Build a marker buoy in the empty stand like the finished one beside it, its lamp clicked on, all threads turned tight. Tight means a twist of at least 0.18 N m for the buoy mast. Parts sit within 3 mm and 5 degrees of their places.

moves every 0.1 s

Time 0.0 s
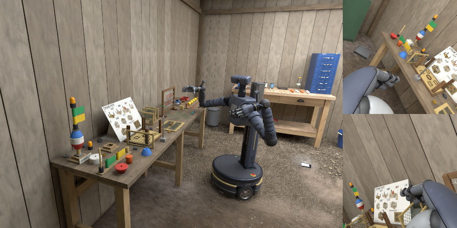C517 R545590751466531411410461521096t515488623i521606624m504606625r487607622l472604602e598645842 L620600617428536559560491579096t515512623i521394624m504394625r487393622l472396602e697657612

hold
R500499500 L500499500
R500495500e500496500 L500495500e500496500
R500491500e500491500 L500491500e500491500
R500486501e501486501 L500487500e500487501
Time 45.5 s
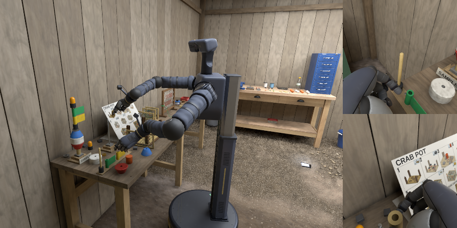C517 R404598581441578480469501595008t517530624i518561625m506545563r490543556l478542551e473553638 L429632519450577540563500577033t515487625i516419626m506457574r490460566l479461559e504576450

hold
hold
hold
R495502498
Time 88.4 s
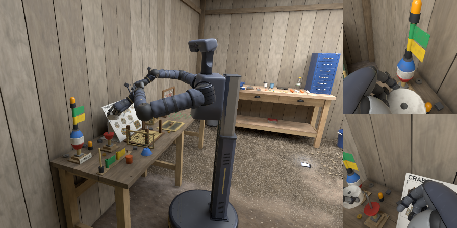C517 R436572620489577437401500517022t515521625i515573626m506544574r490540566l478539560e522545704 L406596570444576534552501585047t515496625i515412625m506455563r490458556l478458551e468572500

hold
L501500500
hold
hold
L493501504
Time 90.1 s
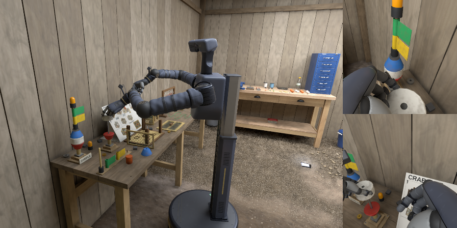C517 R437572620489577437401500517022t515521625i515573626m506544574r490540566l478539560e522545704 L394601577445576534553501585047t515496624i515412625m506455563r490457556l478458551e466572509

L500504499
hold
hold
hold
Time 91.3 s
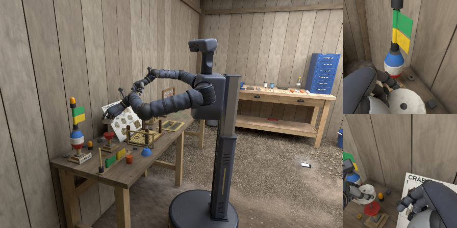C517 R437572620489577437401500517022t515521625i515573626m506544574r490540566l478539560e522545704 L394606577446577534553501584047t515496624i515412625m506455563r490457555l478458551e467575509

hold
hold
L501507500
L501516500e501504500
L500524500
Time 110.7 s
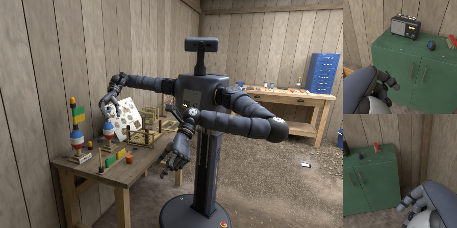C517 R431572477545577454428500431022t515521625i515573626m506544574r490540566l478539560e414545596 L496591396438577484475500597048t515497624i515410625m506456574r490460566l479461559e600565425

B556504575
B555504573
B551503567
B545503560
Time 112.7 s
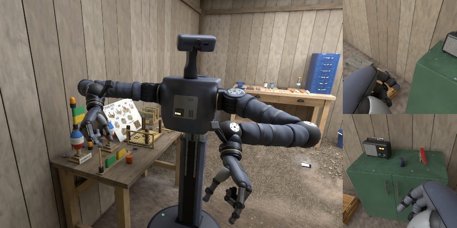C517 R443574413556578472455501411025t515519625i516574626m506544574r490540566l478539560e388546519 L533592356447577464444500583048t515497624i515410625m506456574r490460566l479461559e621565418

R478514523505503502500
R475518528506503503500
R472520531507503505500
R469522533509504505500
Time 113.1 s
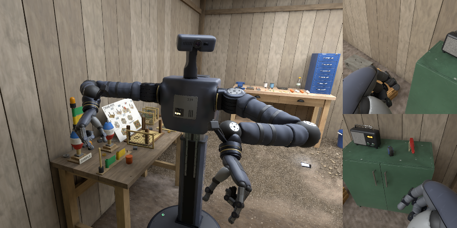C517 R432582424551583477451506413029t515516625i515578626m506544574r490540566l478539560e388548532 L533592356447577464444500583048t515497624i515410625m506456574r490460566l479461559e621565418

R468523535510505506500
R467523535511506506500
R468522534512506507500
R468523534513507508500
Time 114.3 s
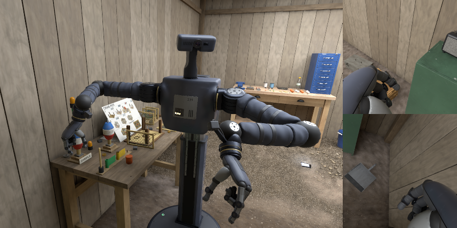C517 R392610466518596520422526444030t515516625i515578626m506544574r490540566l478539560e392552551 L533591356447577464444500583048t515497624i515410625m506456574r490460566l479461559e621565418

R475519525515508509500
R476519525515508509500
R475519525515508509500
R475519526515507509500
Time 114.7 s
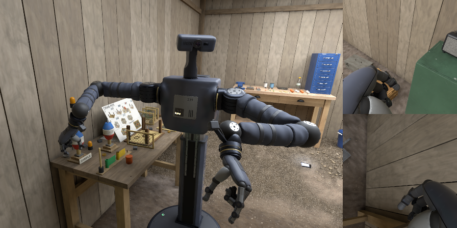C517 R380618478509592539412526460030t515516625i515578626m506544574r490540566l478539560e391552549 L533592356447577464444500583048t515497624i515410625m506456574r490460566l479461559e621565418

R474520527515507509500
R473521528515508509500
R472521529515508508500
R470523530515507508500e497502489
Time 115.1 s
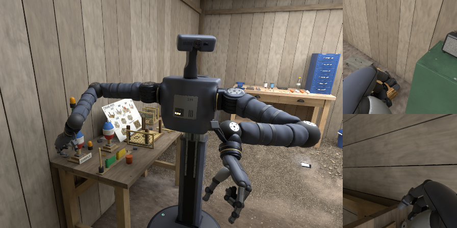C517 R368626490504582558406522476030t515516625i515578626m506544574r490540566l478539560e390554545 L533592356447577464444500583048t515497624i515410625m506456574r490460566l479461559e621565418

R468524532514507509500e496503488
R467525533513507509500e497504488
R467525534513507508500
R467524534512506507500
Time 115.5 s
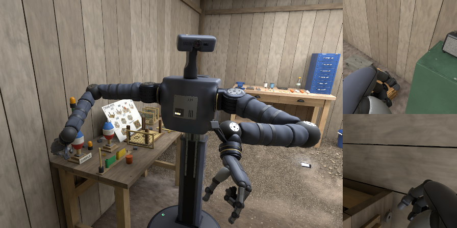C517 R354636505502569573401513490030t515516625i515578626m506544574r490540566l478539560e389556540 L533592356447577464444500583048t515497624i515410625m506456574r490460566l479461559e621566418

R468525535511505507500
R469524534509504506500
R472523532508504505500
R475520530507503504500
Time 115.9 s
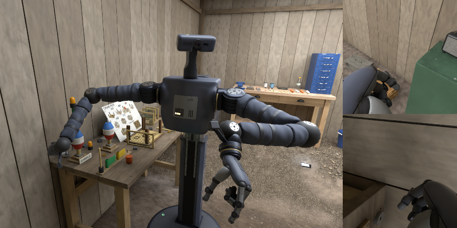C517 R340646519502557582400506498030t515516625i515578626m506544574r490540566l478539560e389561534 L533591356447577464444500583048t515497624i515410625m506456574r490460566l479461559e621565418

R479518527505503504500
R483516523504502503500
R486514520504502502500
R491511517503501502500
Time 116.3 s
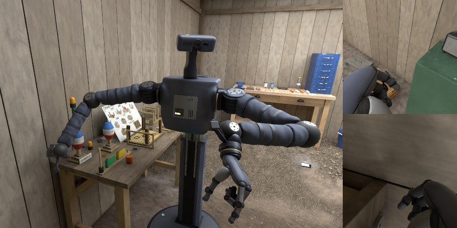C517 R332653530503551586400502503030t515516625i515578626m506544574r490540566l478539560e389566529 L533591356447577464444500583048t515497624i515410625m506456574r490460566l479461559e621565418

R496509514
R498505509501500501500
hold
hold
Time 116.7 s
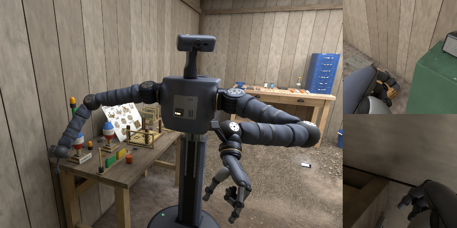C517 R331656534503550587400500503030t515516625i515578626m506544574r490540566l478539560e390568528 L533591356447577464444500583048t515497624i515410625m506456574r490460566l479461559e621565418

hold
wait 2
R501499500
hold
hold
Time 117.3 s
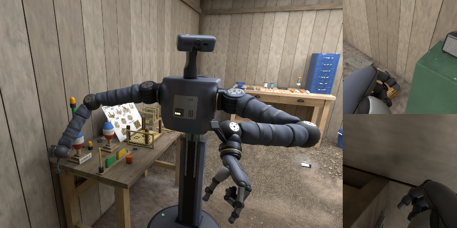C517 R331655534503550587400500503030t515516625i515578626m506544574r490540566l478539560e390568529 L533592356447577464444500583048t515497624i515410625m506456574r490460566l479461559e621565418

R501500500
hold
R500501501
R500504507
R500509514
R500511519
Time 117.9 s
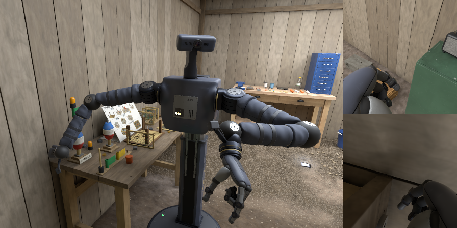C517 R331657537503550587400500503030t515516625i515578626m506544574r490540566l478539560e390568529 L533592356447577464444500583048t515497624i515410625m506456574r490460566l479461559e621565418

R501512520
R501510518
R501508514
R500505509499500500500
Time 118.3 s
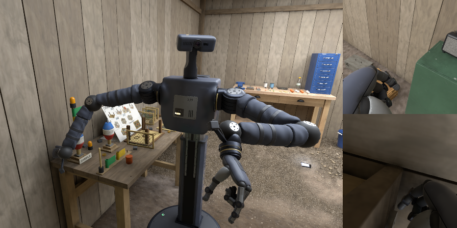C517 R331662544503550587400500503030t515516625i515578626m506544574r490540566l478539560e390570531 L533591356447577464444500583048t515497624i515410625m506456574r490460566l479461559e621565418

R500503506
R500502503
hold
R501500500
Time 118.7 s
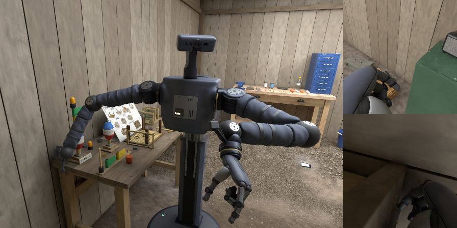C517 R332663546503550586400500503030t515516625i515578626m506544574r490540566l478539560e390570531 L533592356447577464444500583048t515497624i515410625m506456574r490460566l479461559e621565418

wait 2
Rt500506500i500495500
R499500500t500507500i500494500
Ri500494500
Rt500505500i500493500
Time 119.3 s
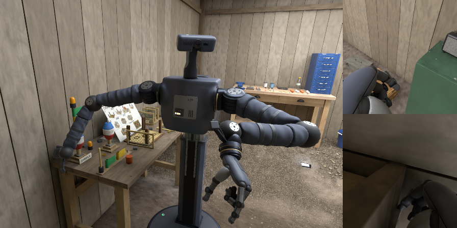C517 R331663546503550586400500503021t515522625i516573626m506544574r490540566l478539560e390570531 L533592356447577464444500583048t515497624i515410625m506456574r490460566l479461559e621565418

Rt500504500i500493500
Rt500500499i500497500
Rt500506499i500493498m500500499r500500499l501500499
R500498500t501513497i501488496m500500497r500500497l501500497
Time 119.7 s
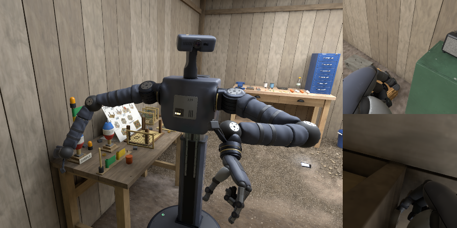C517 R331663546503550586400500503019t515522624i515570626m506544574r490540566l479539560e390570531 L533592356447577464444500583048t515497624i515410625m506456574r490460566l479461559e621565418

R500490500t501517496i502484495
R500480498500499500500t501517496m500500497r500500497l501500497
R501474489500497500500t501517496m500500497r500500497l501500497
R501472478500496500500m500500497r500500497
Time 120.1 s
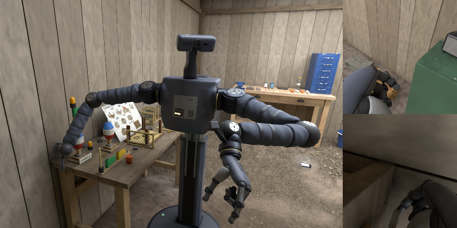C517 R331656544501550586400500501017t515524624i515569625m506544570r490540562l479539556e390565536 L533591356447577464444500583048t515497624i515410625m506456574r490460566l479461559e621565418

R501472467500494500500m500500497r500500497l500500498
R501471460501493500500m500500497r500500497l500500498
R502471455501492500500
R502471452500491500500m500500497r500501498l500501498
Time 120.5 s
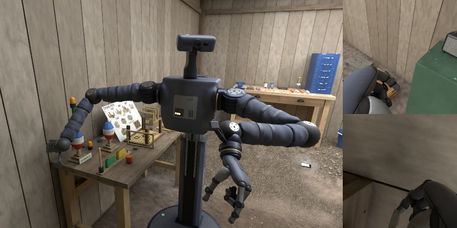C517 R332643528492550586400500491017t515524624i515569625m507544567r491539559l479539553e389561537 L533592356447577464444500583048t515497624i515410625m506456574r490460566l479461559e621566418

R502473451500489500500
R502474451500488500500e498493490
R502474451500486500500m500501498r499501499l500501499e498492490
R502474451500485500500
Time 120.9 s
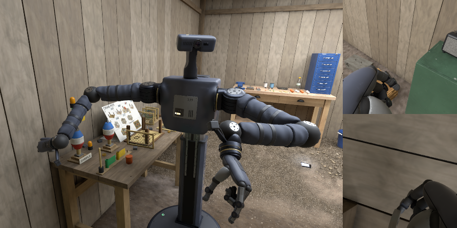C517 R332632506477550583404500473017t515524624i515569625m507544564r490540558l479540552e388558534 L533592356447577464444500583048t515497624i515410625m506456574r490460566l479461559e621566418

R503474451500484500500
R503474451500483500500r500501499l500501499
R503474452500482500500
R503474452500482500500
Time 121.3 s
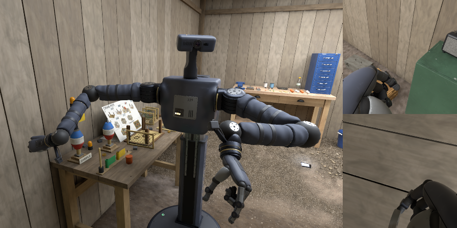C517 R333621485457550575413500450018t515524624i515569625m507545563r490542557l478541551e388556530 L533591356447577464444500583048t515497624i515410625m506456574r490460566l479461559e621566418

R503474452500481500500r500502499
R504473453500481500500
R508472454500482500500
R512471455500482500500
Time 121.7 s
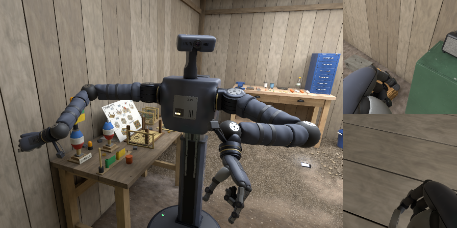C517 R335609464438550561430500429018t515524624i515569625m507545563r490543556l478542551e388553527 L533591356447577464444500583048t515497624i515410625m506456574r490460566l479461559e621566418

R517469458500483500500
R522467462499484500500
R528467467500485500500
R533467472500487500500e501488494
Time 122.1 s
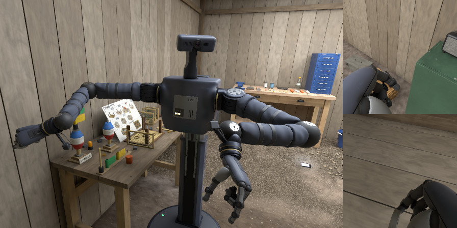C517 R344595447426550544449500414018t515524624i515569625m507545563r490543556l478542551e388550525 L533592356447577464444500583048t515497624i515410625m506456574r490460566l479461559e621566418

R538468477500489500500
R541469482500490500500
R541471488500491500500
R539474493500492500500
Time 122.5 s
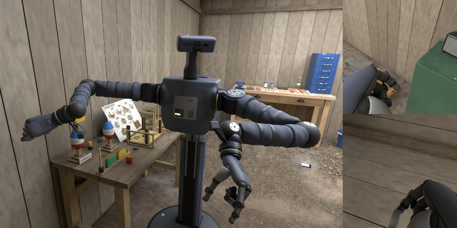C517 R360582438419550532463500407018t515524624i515569625m507545563r490543556l478542551e388546523 L533592356447577464444500583048t515497624i515410625m506456574r490460566l479461559e621566418

R535478496500494500500
R531482497500495500500
R526485497500496500500
R521488498
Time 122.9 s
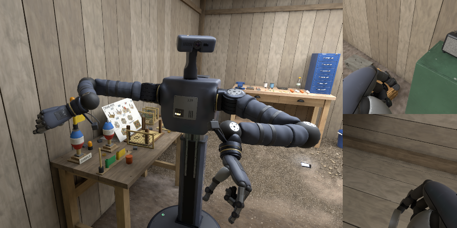C517 R374574437417550525471500404018t515524624i515569625m507545563r490543556l478542551e388543521 L533592356447577464444500583048t515497624i515410625m506456574r490460566l479461559e621566418

R512493499500499500500
R504498500
hold
hold
